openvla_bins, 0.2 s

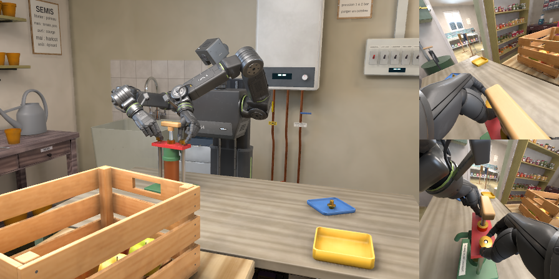R -189 -10 1366, 43 81 40, 50 15 -85, 10, tips 11 24 104, 12 56 105, 5 38 53, -8 36 47, -18 35 43. L -94 1 1316, -31 93 -22, -78 -11 62, 11, tips 13 -23 104, 13 -55 105, 6 -38 52, -9 -36 47, -18 -35 43. Base. Camera 1302, 1 -98 -20

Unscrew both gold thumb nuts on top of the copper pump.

127 127 128 128 133 129 35 127 122 129 127 134 129 128 128 128 128 128 128 128 128 128 128 127 127 128 133 129 37 126 134 129 127 122 129 128 128 128 128 128 128 128 128 128 128 128 128
